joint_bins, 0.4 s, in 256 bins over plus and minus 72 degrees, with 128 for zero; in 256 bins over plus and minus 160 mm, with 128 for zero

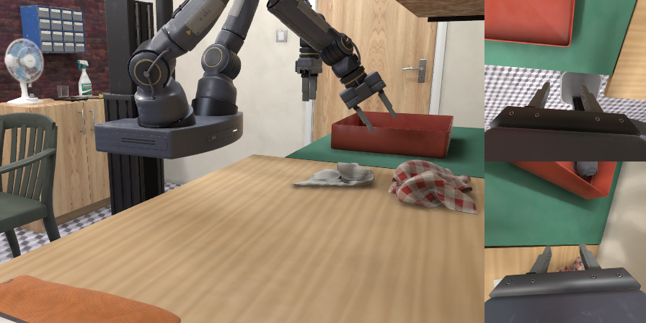R joints -20 54 6 84 -65 28 -34, 625 26 122, 55 15 -82, 79 21 57, 56. L joints -3 16 7 117 -28 53 25, 378 193 164, 1 0 -100, -4 -100 0, 60. Torso joints 515. Base. Camera 773 -1210 281, -40 89 -22, 91 41 0

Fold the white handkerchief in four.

128 128 128 128 128 128 128 129 128 128 128 128 128 128 128 139 128 119 117 123
